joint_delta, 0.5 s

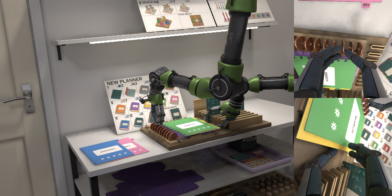R joints -48 -5 95 -4 -73 14, 435 119 837, 69 47 -55, 45 31 84, 27, tips 0 -23 146, 12 21 147, -12 21 146. L joints 18 5 94 14 -64 157, 539 351 862, -4 0 -100, 100 -4 -4, 7, tips 0 12 145, 12 -12 147, -12 -12 147. Torso joints 697. Base. Camera -796 1016 1295, 89 -41 -21, -43 -90 -8

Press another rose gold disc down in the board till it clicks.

R502498500501505493499t500501499i500500500m500500500 L500500488501512497501t500501501i500499500m500500500 B500500500
